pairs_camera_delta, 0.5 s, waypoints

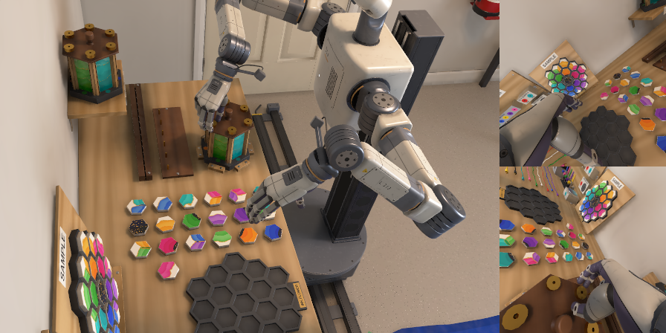R -108 -129 1499, -11 66 74, -53 59 -61, 35, tips 15 22 125, 24 71 126, 6 71 126, -10 40 66, -21 39 59. L 58 90 1130, -11 66 74, 97 -8 22, 96, tips 15 12 123, 21 -106 124, 4 -106 125, -13 -107 122, -28 -104 102. Base. Camera 1197, 11 -66 -74

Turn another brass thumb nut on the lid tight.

R: position x=-1 y=+1 z=+0 rotation rx=+5.8 ry=-34.6 rz=-39.2 grip=+1 thumb thumb_x=+0 thumb_y=+0 thumb_z=-1 index index_x=+0 index_y=+0 index_z=+0 middle middle_x=+0 middle_y=+0 middle_z=+0 ring ring_x=+0 ring_y=+0 ring_z=+0 little little_x=+0 little_y=+0 little_z=+1 | L: position x=+0 y=+0 z=+0 | base forward=+0 left=+0 turn_left=+0.0
